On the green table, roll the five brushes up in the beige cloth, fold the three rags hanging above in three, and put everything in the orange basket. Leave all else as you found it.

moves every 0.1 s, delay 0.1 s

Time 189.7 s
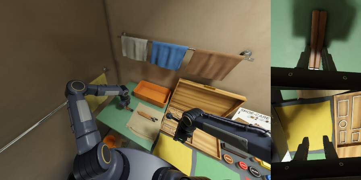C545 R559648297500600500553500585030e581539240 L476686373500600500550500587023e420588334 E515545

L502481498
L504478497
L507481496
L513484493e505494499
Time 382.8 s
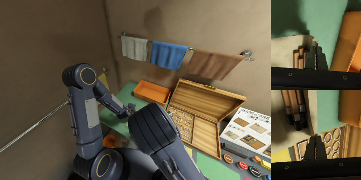C545 R545672333527577558534436569002e506557272 L495671356527577558532436570002e447554318 E515545

R497507489508500497500e477519496 L496509487507500497500e477533527
R496508490506500497500e477520496 L497510489506500497500e456548531
R496509491505500497500e481518497 L496511490505500497500e437567530
R497508493504500498500e484517499 L498510492504501498500e424587521
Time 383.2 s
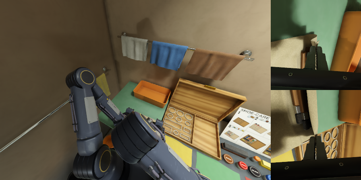C545 R543675329531569566530428562002e497564270 L493674352530569565529428563002e437567329 E515545

R499508495503500499500 L499509494504501498500e418608506
R499506496503500499500 L498504498503500498500e429608488
R500503497 L498500501502499499500e460568485
hold
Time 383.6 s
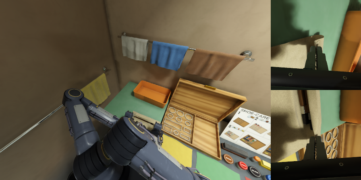C545 R543678327533565569529424558002e491571270 L493678349533566568528424559002e407608332 E515545

hold
hold
hold
hold
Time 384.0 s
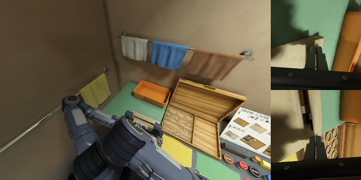C545 R543678327533564569528423558002e491572270 L493678350532565569527424559002e403614330 E515545

hold
R501500499
hold
hold
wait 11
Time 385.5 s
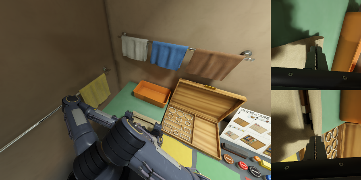C545 R543679327533564569528423558002e491572270 L493678350532565569527424559002e403614330 E515545

R500502497 L500502497
R499504496500500500512 L499504496499500501512
R500503496
R501501498
hold
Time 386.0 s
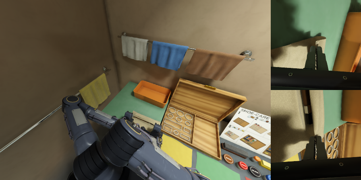C545 R542680326533564569528423558009e490573270 L492679349532566568528425560002e403614330 E515545

R500500499 L501500498
R499498496499500501500 L499499496498500501500
R497497493 L498497493496500502500
R496496490498500501500 L497494490496500502500
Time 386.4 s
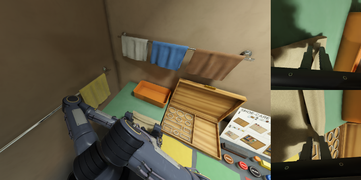C545 R542680326532565569529424558014e490572270 L492679348531567567528426561014e404614330 E515545

R495495488497500501504 L496494488496500502504
R494494486492500504500 L495495488492500504500
R492494485487501507506 L495495488487501506506
R492495485484501508500 L495494488485501507500
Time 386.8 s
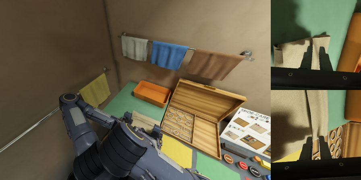C545 R540678321530570564531429563014e493566265 L490677344529574561531432567014e404606330 E515545

R490495484484501508500 L495494487485501508508e506462492
R489496484484501508500 L495496487485501508500
R489498485484501508500 L496497488485500507500
R491499487485501508500 L496499489486501507500
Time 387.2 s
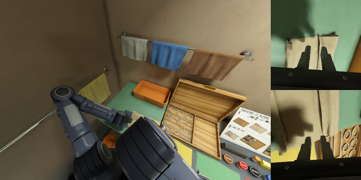C545 R535676315522586546539449577020e505554262 L487675340521588543539452579022e406590326 E515545

R492500488486501508503 L497500489486502507500
R492501488487501507500 L497501490487502507500
R492501488487502507500 L497501490488502507500
R492501488487502507500 L497501490488502507500
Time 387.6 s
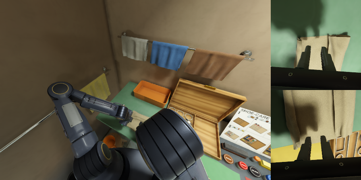C545 R531676310513596526545471585021e514549264 L486675336512596525544472586022e409583325 E515545

R493502489487502507500 L497502491487502506500e504506506
R494503490487501507500 L498503491487502506500e505509508
R494503491488501507500 L498503492488503506500e507509509
R496502494493501505500 L499501494492502504500
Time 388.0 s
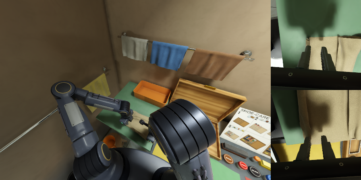C545 R528677306503600507549492587023e521547269 L485676332504600506548493587022e412585328 E515545

R499500497
hold
R501499499500500500500
hold
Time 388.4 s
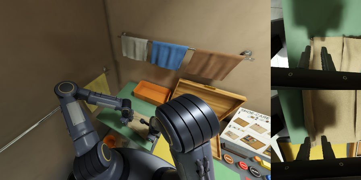C545 R527678304499600501550500587023e523547272 L484677331500600499550501587022e413586329 E515545

hold
hold
R501500499
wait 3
R495502498497500502496 L507502491498500502496
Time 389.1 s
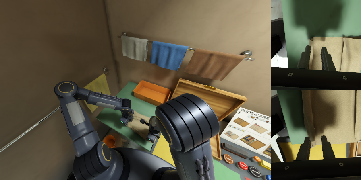C545 R527678304499600500550500587023e523547272 L484677331500600499550501587022e413586329 E515545

R489504497494500503500 L514504483495500504500
R487506497493500504496 L517505479493500505496
R487505496493500504496e497507511 L516505478493500504500
R486505496493500504500 L516505478493500504500
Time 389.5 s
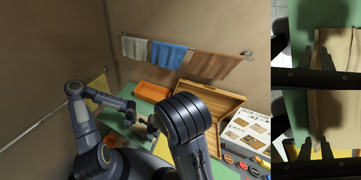C545 R523680304495600492550509586019e523549276 L489679324495600492550510586018e420588334 E515545

R486505497494500504496 L515505479494500504496
R493506498 L510506487496500502500e514512510
R498507498499500501496 L504508495498500501496e505511506
R500508498 L501509499500500500500e501510504
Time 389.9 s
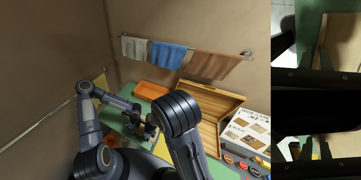C545 R518682303491599485549517585011e522552280 L494682318491598484549518585015e429592340 E515545

R500508499500500500497 L501508499501500500496e501506503
R501506500 L501507499
R501504500500500500497 L500505499500500500500
R501504499 L500504499500500500497
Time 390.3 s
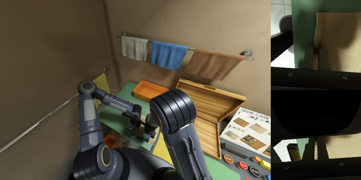C545 R518685303491598485549517585000e522554283 L494685318491598485549518585009e430595341 E515545

R500504499 L500503500
L501502500
hold
L500502499500500500497
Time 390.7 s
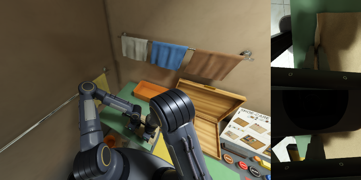C545 R518686303491598485549517585000e522555284 L494686318491598485549518585006e430596342 E515545

hold
hold
L500500499500500500512
L500498499500500500514
R499503497 L498493498501500499500
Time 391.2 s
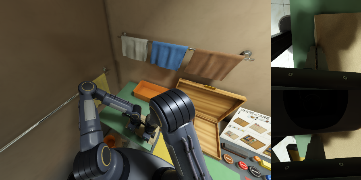C545 R518686303491598485549517585000e522555284 L494686318491598485549518585002e430596342 E515545

R498503496 L495489498503500498500
R497503494 L492489499503500498500
R497503492 L491491501503500499500
R497503491 L492492503502500499500
